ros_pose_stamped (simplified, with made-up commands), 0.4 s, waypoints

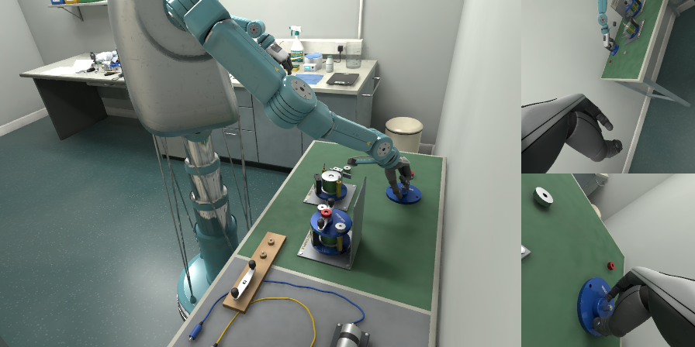R 526 -419 24, 16 -30 -94, 88 47 0, 20, tips 15 22 125, 14 71 126, 7 44 74. L 459 298 211, 31 14 -94, -42 91 0, 11, tips 16 -28 124, 16 -65 125, 6 -43 74. Base. Camera -105 -1093 656, 24 81 -53, 94 -33 -9
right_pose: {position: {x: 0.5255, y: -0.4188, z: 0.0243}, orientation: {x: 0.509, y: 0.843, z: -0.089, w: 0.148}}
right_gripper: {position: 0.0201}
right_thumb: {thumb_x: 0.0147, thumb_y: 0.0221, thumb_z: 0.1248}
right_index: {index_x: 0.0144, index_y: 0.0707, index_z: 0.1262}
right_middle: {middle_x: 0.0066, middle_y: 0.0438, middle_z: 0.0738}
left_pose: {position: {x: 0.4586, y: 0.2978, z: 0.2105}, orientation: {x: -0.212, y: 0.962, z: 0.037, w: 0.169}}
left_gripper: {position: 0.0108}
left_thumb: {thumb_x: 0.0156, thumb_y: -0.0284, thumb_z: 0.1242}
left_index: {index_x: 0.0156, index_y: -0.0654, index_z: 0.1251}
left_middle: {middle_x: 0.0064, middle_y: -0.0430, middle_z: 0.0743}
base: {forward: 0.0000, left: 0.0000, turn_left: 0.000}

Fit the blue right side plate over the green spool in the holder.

right_pose: {position: {x: 0.5235, y: -0.4196, z: 0.0213}, orientation: {x: 0.509, y: 0.844, z: -0.091, w: 0.146}}
right_gripper: {position: 0.0025}
right_thumb: {thumb_x: 0.0158, thumb_y: 0.0352, thumb_z: 0.1217}
right_index: {index_x: 0.0169, index_y: 0.0536, index_z: 0.1219}
right_middle: {middle_x: 0.0066, middle_y: 0.0438, middle_z: 0.0713}
left_pose: {position: {x: 0.4589, y: 0.2975, z: 0.2103}, orientation: {x: -0.212, y: 0.962, z: 0.038, w: 0.169}}
left_thumb: {thumb_x: 0.0155, thumb_y: -0.0279, thumb_z: 0.1242}
left_index: {index_x: 0.0153, index_y: -0.0646, index_z: 0.1251}
left_middle: {middle_x: 0.0063, middle_y: -0.0429, middle_z: 0.0737}
